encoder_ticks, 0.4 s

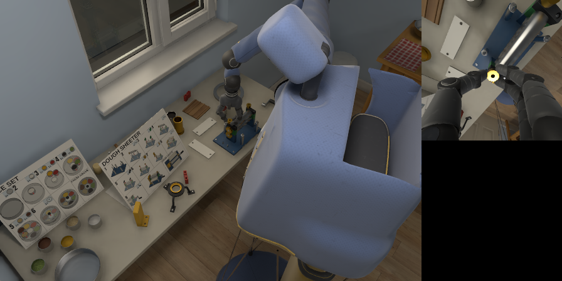R joints 76 86 -114 124 -57 -21 -68, 407 -541 161, 1 0 -100, -99 -16 -1, 14, tips 0 -20 176, 15 17 177, -15 17 177. Torso joints 911. Base. Camera 46 692 1523, 23 -60 -77, -93 -35 0
2915,3024,747,3454,1400,1805,1280,14,0,-20,176,15,17,177,-15,17,177,911,0,0,2048

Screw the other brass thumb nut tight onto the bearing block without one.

2939,3024,725,3453,1398,1806,1781,0,0,-12,174,15,11,175,-15,12,176,911,0,0,2048
